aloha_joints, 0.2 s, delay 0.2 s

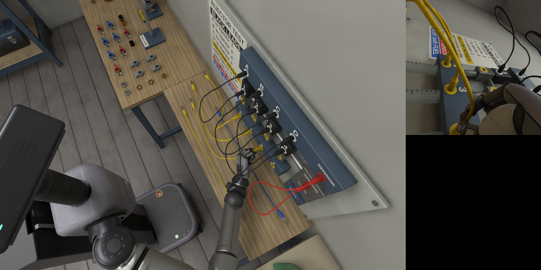R joints 69 53 78 99 -92 37 -60, 581 -54 947, 92 26 -28, -1 74 67, 0, tips 15 32 103, 19 45 105, 5 37 55, -8 34 50. Torso joints 777. Base. Camera 342 -254 1819, 10 38 -92, 89 -44 -8
[1.201, 0.921, 1.362, 1.726, -1.607, 0.648, -1.039, 0.00, 0.015, 0.032, 0.103, 0.019, 0.045, 0.105, 0.005, 0.037, 0.055, -0.008, 0.034, 0.050, 0.777, 0.000, 0.000, 0.000]

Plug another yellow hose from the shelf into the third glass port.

[1.203, 0.928, 1.363, 1.741, -1.586, 0.652, -1.066, 0.00, 0.014, 0.047, 0.097, 0.016, 0.029, 0.097, 0.005, 0.038, 0.053, -0.008, 0.035, 0.048, 0.777, 0.001, 0.000, 0.000]
